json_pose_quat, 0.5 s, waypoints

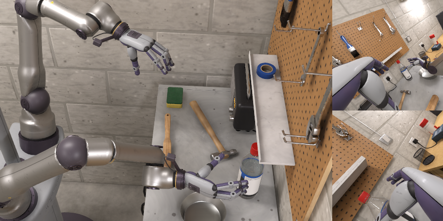R 776 -134 178, 83 55 8, 55 -83 1, 106, tips 16 -13 136, 28 115 137, 6 116 138, -18 116 134. L 493 142 333, 40 -23 -89, -82 33 -46, 106, tips 16 13 136, 28 -115 137, 6 -115 138, -18 -116 134. Camera 643 -985 1313, -6 69 -72, 100 9 0
{"right": {"position": [0.776, -0.134, 0.178], "rotation": [0.209, -0.646, -0.200, -0.706], "gripper": 0.106, "thumb": [0.016, -0.013, 0.136], "index": [0.028, 0.115, 0.137], "middle": [0.006, 0.116, 0.138], "ring": [-0.018, 0.116, 0.134]}, "left": {"position": [0.493, 0.142, 0.333], "rotation": [0.108, -0.537, 0.809, -0.212], "gripper": 0.106, "thumb": [0.016, 0.013, 0.136], "index": [0.028, -0.115, 0.137], "middle": [0.006, -0.115, 0.138], "ring": [-0.018, -0.116, 0.134]}}

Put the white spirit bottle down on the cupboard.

{"right": {"position": [0.750, -0.153, 0.207], "rotation": [0.210, -0.646, -0.200, -0.706], "index": [0.029, 0.115, 0.137], "middle": [0.005, 0.116, 0.138]}, "left": {"rotation": [0.109, -0.537, 0.809, -0.212], "thumb": [0.016, 0.013, 0.135], "index": [0.029, -0.115, 0.137], "middle": [0.005, -0.115, 0.138]}}
